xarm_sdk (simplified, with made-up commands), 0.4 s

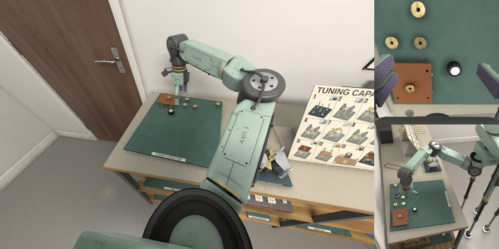R 785 131 97, -1 0 -100, -100 7 1, 117. Base. Camera 234 12 495, 67 10 -74, 15 -99 0
arm.set_servo_cartesian([784.8, 131.3, 96.5, 179.4, 0.1, -93.9])
arm.set_gripper_position(825)
base.move(0.0, 0.0, 0.0)

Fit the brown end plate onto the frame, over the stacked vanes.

arm.set_servo_cartesian([839.5, 198.3, 81.2, 179.8, 0.2, -94.4])
base.move(-0.1, -0.1, 0.0)
